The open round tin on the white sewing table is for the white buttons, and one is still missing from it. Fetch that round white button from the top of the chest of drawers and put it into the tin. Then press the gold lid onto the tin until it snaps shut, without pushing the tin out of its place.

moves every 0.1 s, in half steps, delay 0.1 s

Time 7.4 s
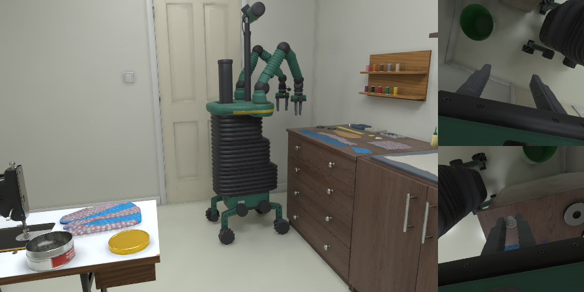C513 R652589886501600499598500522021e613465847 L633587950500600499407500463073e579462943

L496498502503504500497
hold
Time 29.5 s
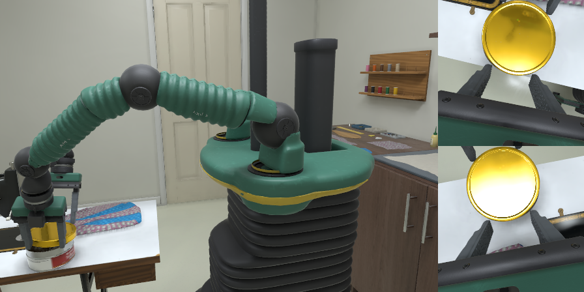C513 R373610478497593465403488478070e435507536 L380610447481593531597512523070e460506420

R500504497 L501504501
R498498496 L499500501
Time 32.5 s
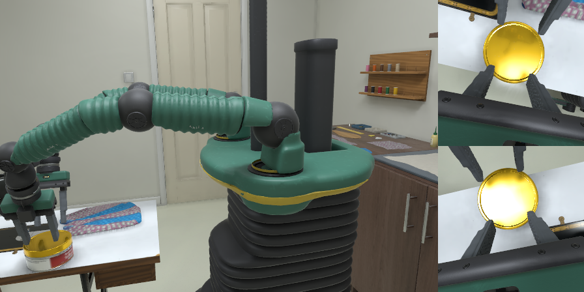C513 R371607473508594467403500477059e433517526 L376607451492594533597500523060e456518426

R505496494
hold
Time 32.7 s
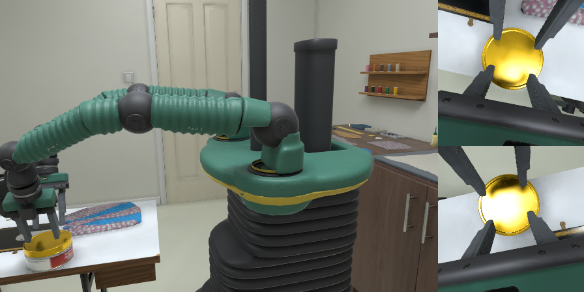C513 R371607469508594467403500477059e433518524 L375608454492594533597500523060e456519428

hold
L503496500
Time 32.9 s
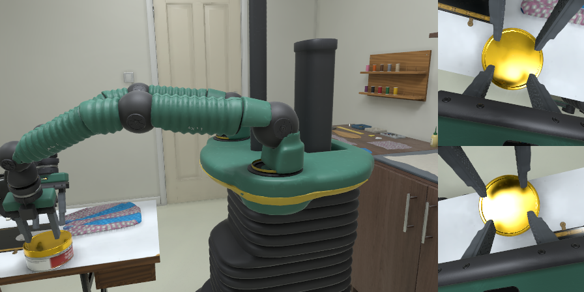C513 R372607469508594467403500477059e433518525 L375607454492594533597500523060e456519428

hold
R504498501
hold
R504496501
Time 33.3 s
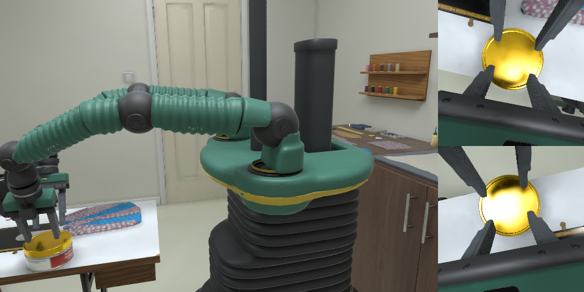C513 R372607469508594467403500477059e433518525 L375607454492594534597500523060e456519428

hold
hold
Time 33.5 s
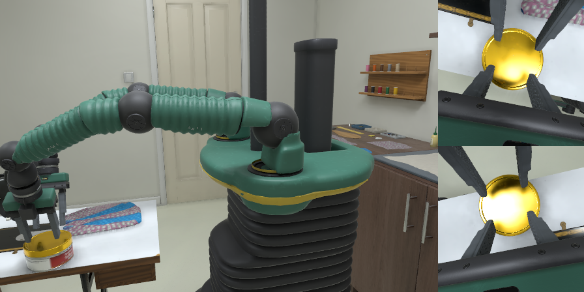C513 R372607469508594467403500477059e433517525 L375607454492594534597500523060e456519428

hold
R503508500 L503506500
R503518500 L503516500
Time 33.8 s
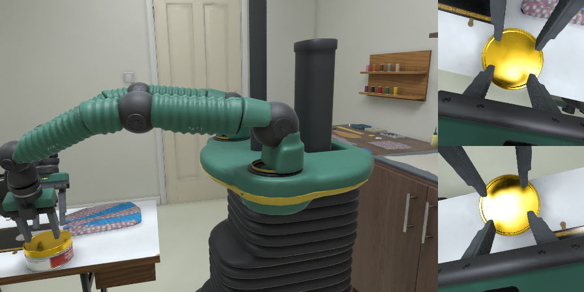C513 R372607469508594467403500477059e433517525 L375607454492594534597500523060e456519428

R503520500 L504522501
R501518501 L504520501
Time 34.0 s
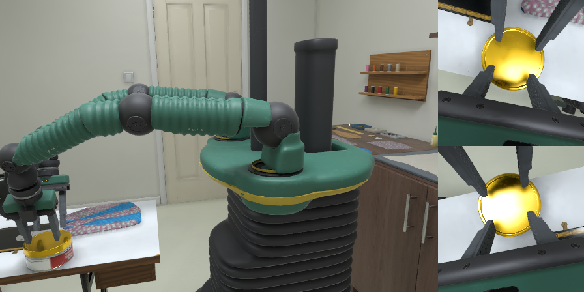C513 R372610469508594467403500477059e433519525 L375609454492594534597500523060e455521428

R503514500 L504514501
R503510500 L503508500
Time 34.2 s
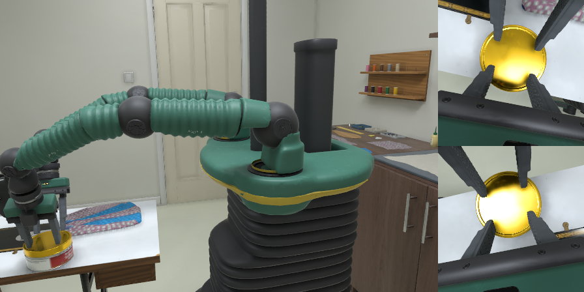C513 R372612469508594467403500477059e433520524 L375612454492594534597500523060e455522428

R504510498 L503512500
R503514500 L503514500
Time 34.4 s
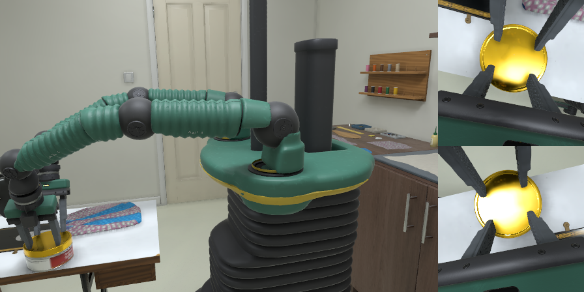C513 R372613469508594467403500477059e433521524 L375612454492594534597500523060e455523428

L503514500
R503512500
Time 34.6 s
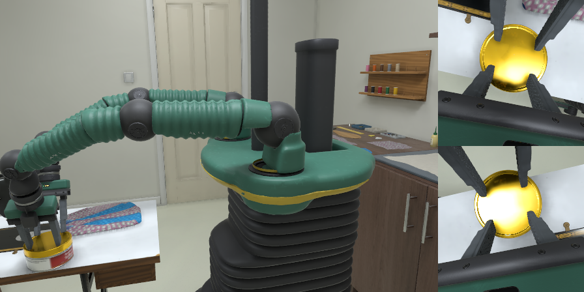C513 R372613469507594467403500477059e433522524 L375613454492594534597501523060e455524429

hold
hold
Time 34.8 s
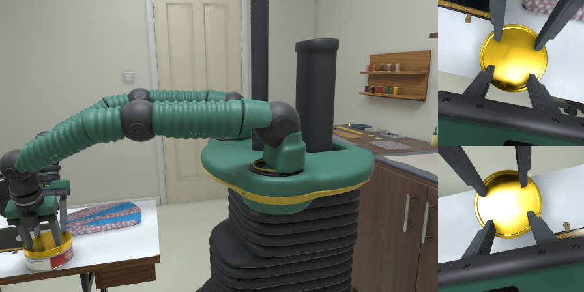C513 R372613469507594467403500477059e433522524 L375613454492594534597501523060e455524429

R503494500 L503496500
R506476503500500500514 L506478497499500499513
